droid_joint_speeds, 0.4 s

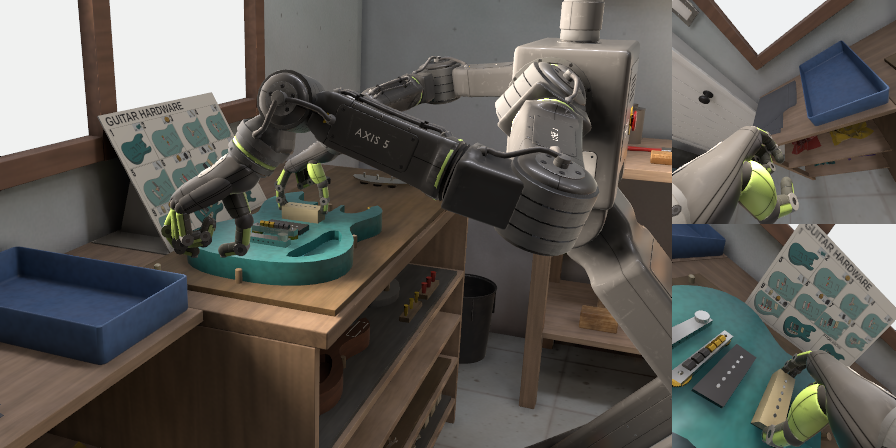R joints 84 22 -95 98 46 -76 83, 532 -25 83, -1 0 -100, 100 0 -1, 75, tips 15 1 125, 23 92 125, 6 92 125, -10 42 56, -22 42 51. L joints 129 108 -112 106 69 -74 22, 363 578 185, 0 0 -100, -92 -39 0, 11, tips 17 -28 106, 17 -65 108, 7 -44 74, -10 -40 66, -21 -39 59. Torso joints 373. Base. Camera -121 1306 496, 38 -88 -29, -92 -40 1

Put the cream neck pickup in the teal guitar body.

[-0.03, 0.00, -0.01, -0.01, -0.03, 0.02, 0.01, 0.37, 0.000, 0.000, 0.000, 0.000, 0.000, 0.000, 0.000, 0.000, 0.000, 0.000, 0.000, 0.000, 0.000, 0.000, 0.000, 0.00, 0.00, 0.00, 0.00, 0.00, 0.00, 0.00, 0.88, 0.000, 0.000, 0.000, 0.000, 0.000, 0.000, 0.000, 0.000, 0.000, 0.000, 0.000, 0.000, 0.000, 0.000, 0.000, 0.000, 0.000, 0.000, 0.000]
